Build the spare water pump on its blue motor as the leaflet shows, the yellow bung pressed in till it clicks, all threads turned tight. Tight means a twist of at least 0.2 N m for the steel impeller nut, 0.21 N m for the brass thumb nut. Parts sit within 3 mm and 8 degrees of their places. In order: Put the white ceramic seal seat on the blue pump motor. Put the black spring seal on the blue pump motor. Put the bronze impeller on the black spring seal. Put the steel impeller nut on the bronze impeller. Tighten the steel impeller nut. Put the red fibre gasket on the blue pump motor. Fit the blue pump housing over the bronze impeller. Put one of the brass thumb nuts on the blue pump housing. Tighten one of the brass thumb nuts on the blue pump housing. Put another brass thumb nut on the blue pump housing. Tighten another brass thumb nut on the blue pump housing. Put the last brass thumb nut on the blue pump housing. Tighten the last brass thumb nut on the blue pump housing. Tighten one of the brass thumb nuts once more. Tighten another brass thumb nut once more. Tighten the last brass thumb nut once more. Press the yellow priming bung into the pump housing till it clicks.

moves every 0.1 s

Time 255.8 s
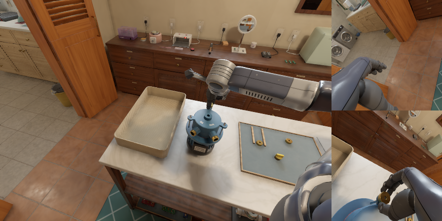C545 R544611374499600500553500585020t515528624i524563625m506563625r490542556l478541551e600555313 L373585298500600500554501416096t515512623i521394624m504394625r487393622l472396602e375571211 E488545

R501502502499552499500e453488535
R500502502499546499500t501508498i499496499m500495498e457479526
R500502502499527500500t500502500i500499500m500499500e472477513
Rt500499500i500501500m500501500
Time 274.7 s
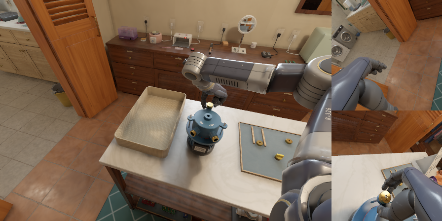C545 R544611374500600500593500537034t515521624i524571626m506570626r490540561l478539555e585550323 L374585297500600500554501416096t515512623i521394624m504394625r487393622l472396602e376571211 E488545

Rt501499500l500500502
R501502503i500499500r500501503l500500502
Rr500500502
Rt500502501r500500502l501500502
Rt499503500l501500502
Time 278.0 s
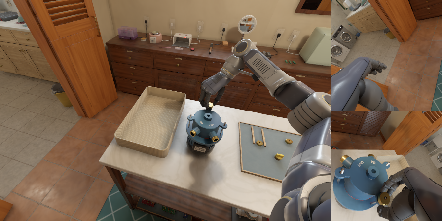C545 R544611374500600500407500462024t515523624i524562626m506562626r490540566l479539559e592571319 L373586297500600500554500416096t515512623i521394624m504394625r487393622l472396602e376571211 E488545

Rt501505499i499498499
Rt501509498i499495498m500498498r500500497l500500498
Rt501513497i499493497m500495497
Rt501511498i499493498r500500497l501500497
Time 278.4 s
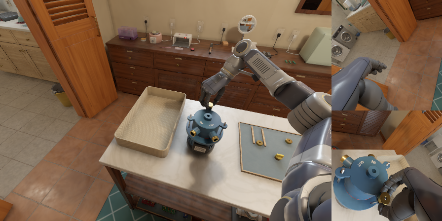C545 R544611374500600500407500462021t515526623i524562625m506562625r490540563l479539557e592571319 L374585297500600500554501416096t515512623i521394624m504394625r487393622l472396602e376571211 E488545

R502502503500505500500t501511498i499492498m500494498r500500497e511493493
R502502503500524500500r500500497l501501498e526497480
R502502503500542500500i498492498r500500497l500500498
R502502502500551500500r500500497l500500498e540500459
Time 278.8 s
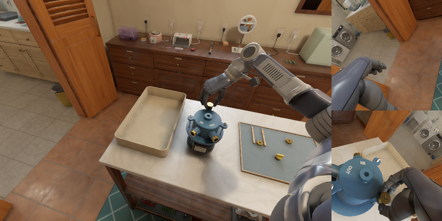C545 R544611374501600500400501504021t514527624i524561626m507563625r490540560l479540555e601572312 L374585297500600500554500416096t515512623i521394624m504394625r487393622l472396602e376571211 E488545

R502502503500552501500
R502502503500548501500r500501497l500501498e527482467
R502502502501545501500e521466473
R502502502501542500500
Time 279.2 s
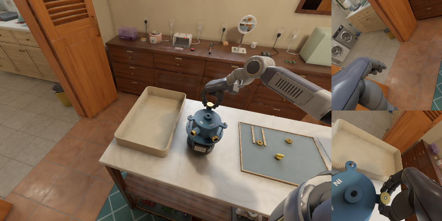C545 R544611374501600500427501569021t514527624i524562626m507563625r490541557l478540552e612567299 L373585298500600500554500416096t515512623i521394624m504394625r487393622l472396602e376571211 E488545

R502502502500539500500t503510498r500501499l500501499
R502503501500538501500
R502503501500539501500e495474503
R501502501500540500500m499493497r499501499l500501499
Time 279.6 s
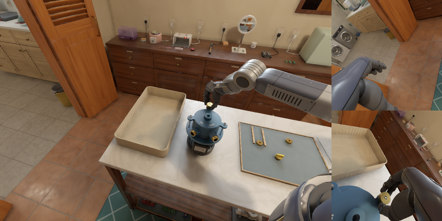C545 R544611374500600500477500597021t515527624i524562626m507563625r490542556l478541551e612555298 L373585297500600500554500416096t515512623i521394624m504394625r487393622l472396602e376571211 E488545

R501503501500542500500
R501503501500547500500
R501502501500551499500e466483536
R501503501499552499500
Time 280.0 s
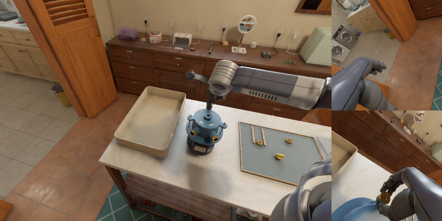C545 R544611374500600500546500589020t515527624i524562626m506562625r490542556l478542551e603551309 L373585297500600500554501416096t515512623i521394624m504394625r487393622l472396602e375571211 E488545

R501503501499552500500e458492536
R500502501500553499500
R500502501500545499500t501506499i499495499m500497499e460493526
R500503501499524499500t500501500i500499500m500499500
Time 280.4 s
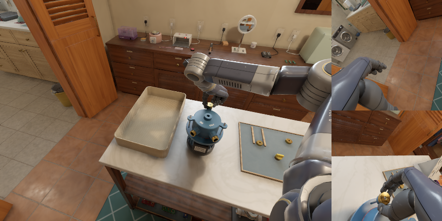C545 R545611374500600501592500539021t515526624i524562626m506562625r490542556l478542551e587551322 L374586297500600500554500416096t515512623i521394624m504394625r487393622l472396602e376571211 E488545

Rt500499500i500501500m500501500
Rt500498500i500503500m500503500
Rt500497500i500504500m500504500
R500502502t500496500i500504500m500504500
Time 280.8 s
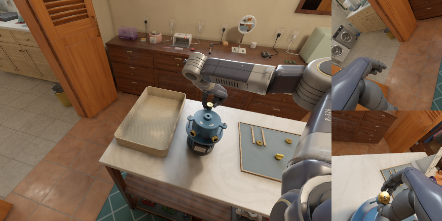C545 R545611374501600500593500537027t515524624i524566626m506566625r490542556l478542551e585551323 L374585297500600500554501416096t515512623i521394624m504394625r487393622l472396602e376571211 E488545

hold
Rt501497500
hold
Rt500499500
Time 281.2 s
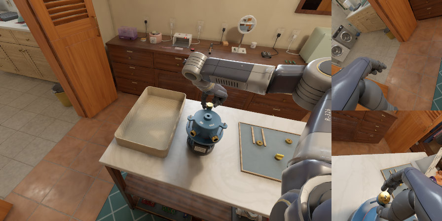C545 R544611374501600500593500537032t516521624i524568626m506568625r490542556l478542551e585551323 L374586297500600500554501416096t515512623i521394624m504394625r487393622l472396602e376571211 E488545

R500502502500492501500
R500502502500472501500t500502500i500503499m500502500r500498503l500499501e518487486
R501502502500455500500t500503500
R502503501500449500500l500499501e538500470
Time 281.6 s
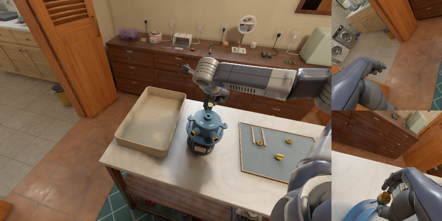C545 R544611374501600500565500576032t516523624i524570625m506569625r490540558l478541552e593549318 L374586297500600500554500416096t515512623i521394624m504394625r487393622l472396602e376571211 E488545

R502503501500448501500r500500501l501500501
R501503502499448501500t499500500r500501501l501500501
R500503502500450500500l501500501
R500502502501454500500l500500502e521505472
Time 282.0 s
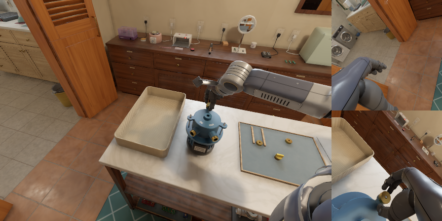C545 R544611374501600500495501600031t516524624i524571625m506569625r490541559l478541553e608555303 L373585298500600500554501416096t515512623i521394624m504394625r487393622l472396602e375571211 E488545

R501502502500458501500t498499500
R502502503500460501500l500499501
R502502503500461501500
R502502503500461501500t499499500
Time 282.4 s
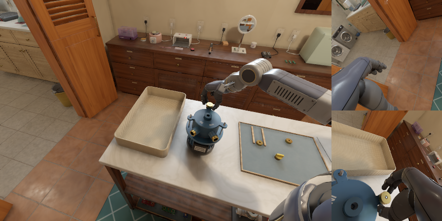C545 R544611374501600500439501580032t515523624i524571625m506569625r490541560l478540554e613563298 L373585298500600500554501416096t515512623i521394624m504394625r487393622l472396602e375571211 E488545

R501502503500459501500e495526506
R501502503500457500500t500501500r500500502l501500501
R501502503500455500500t501501500r500500503l501500502
R501501503500451500500r500501503l500500503
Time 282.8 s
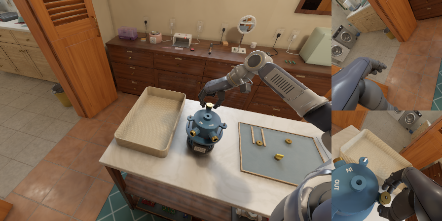C545 R544612374500600500403500525032t515524624i524571625m506569625r490541562l478540556e607575304 L373586298500600500554501416096t515512623i521394624m504394625r487393622l472396602e375572211 E488545

R501501503500449500500r500500502l500500502
R501502504500448500500r500500502l500500502e468480535
R502502503500461499500i500499500
R502502503500483499500r500500502
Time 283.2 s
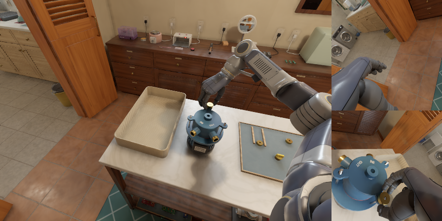C545 R544611373500600500407500463032t515524624i524570625m506569625r490541564l478540558e594571318 L373585297500600500554500416096t515512623i521394624m504394625r487393622l472396602e376571211 E488545

Rr500499501
Rr500499502l501499501
Rt500504500i500496500m500495500
hold
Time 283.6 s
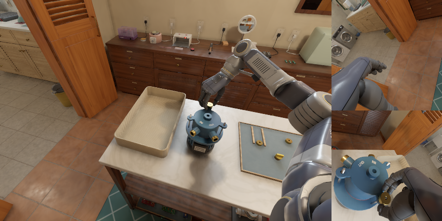C545 R544611374500600500407500462028t515525624i524568625m506567625r490540566l479539559e592570319 L373585297500600500554501416096t515512623i521394624m504394625r487393622l472396602e375571211 E488545

R501502504t500504500i500495500m500495500
Rt500498500i500495500m500495500
Ri500495500m500495500
Ri500495500m501500500
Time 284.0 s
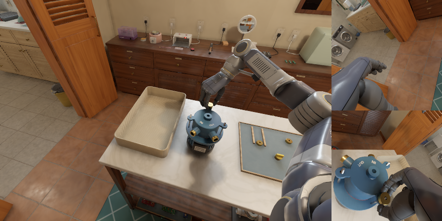C545 R544611373500600500407500462024t515524624i524563625m506562626r490540566l479539559e593570319 L373585297500600500554501416096t515512623i521394624m504394625r487393622l472396602e376571211 E488545

Ri500495500
Rt500502500i500499500m500498499
Rt500507499i499497499m500495499r500500499l500500499
Rt501512498i499495498m499493498r500500497l500500497
Rt501513497i499493497m499493497l501500497
Rr500500497
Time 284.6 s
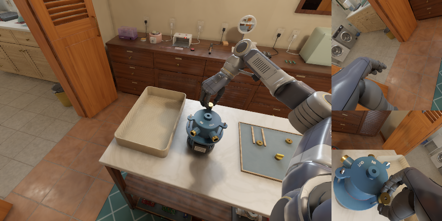C545 R544611373500600500407500462021t515526624i524561625m506562625r490540564l479539557e593570319 L374585297500600500554501416096t515512623i521394624m504394625r487393622l472396602e376571211 E488545

R502502504500513500500t501512497i499493498m500492497r500500497l501501498
R502502504500534500500l501501498e534501470
R502502503500548500500r500500497l500500498e541502460
R502503502500552500500i498492498l500500498
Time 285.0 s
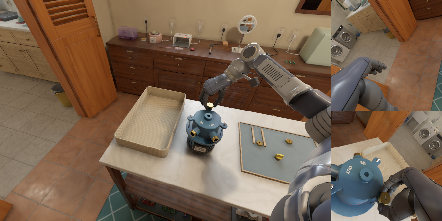C545 R544611374501600500400501504020t515527624i524561625m506562625r490540561l479540554e603572310 L374586297500600500554500416096t515512623i521394624m504394625r487393622l472396602e376571211 E488545

R502503503500551501500r500501497l500500498e532489462
R502502503500548501500
R502502502500545500500m500491497r500501498l500501498
R502503502501542500500e511464484
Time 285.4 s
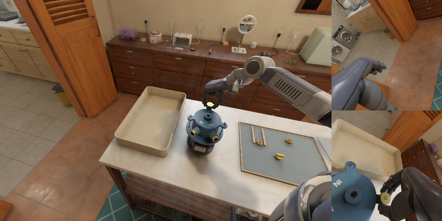C545 R544611374501600499428501570020t515527624i524561626m506562626r490541558l479540552e612567299 L373585298500600500554500416096t515512623i521394624m504394625r487393622l472396602e376571211 E488545

R502503502501540500500
R502503501500539500500r500501499l500501499e498470501
R502503501500540500500
R502503501500541500500
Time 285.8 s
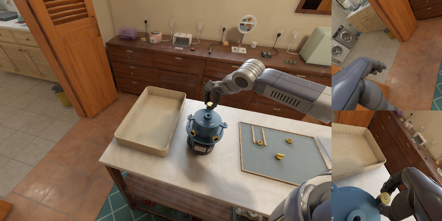C545 R544610374500600500480500598020t515527624i524561626m507562626r490542556l478542551e611557299 L373585298500600500554500416096t515512623i521394624m504394625r487393622l472396602e375571211 E488545

R502503501499545500500r499501499
R502503501499550500500e470482534
R501503501500552499500
R501503500500553499500e458490538
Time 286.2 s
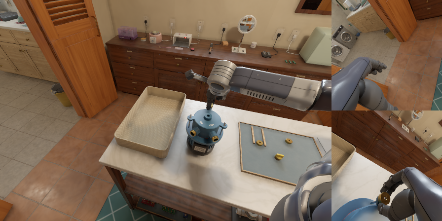C545 R544611374500600500550500587020t515526624i524561626m507562626r490543556l478542550e600553312 L373585297500600500554501416096t515512623i521394624m504394625r487393622l472396602e375571211 E488545

R501503500499553500500
R500503500499549499500t501509498i499495498m499493497e456489529
R499503500499530499500t500503499i500498499m500498499e469480516
Rt500499500i500501500m500501500
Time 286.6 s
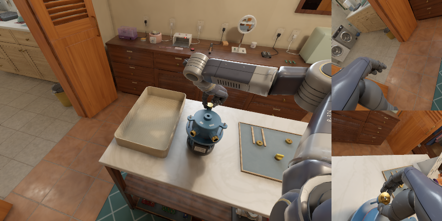C545 R545611374500600500592500538021t515526624i524561625m507562626r490543556l478542550e586551323 L374586297500600500554500416096t515512623i521394624m504394625r487393622l472396602e376571211 E488545

Rt500498500i500502500m500502500e494489501
R500502501499500500500t500497500i499503500m500503500
Rt499496500i499504500m500504500
Ri500507500m500506500r500498504l500499504
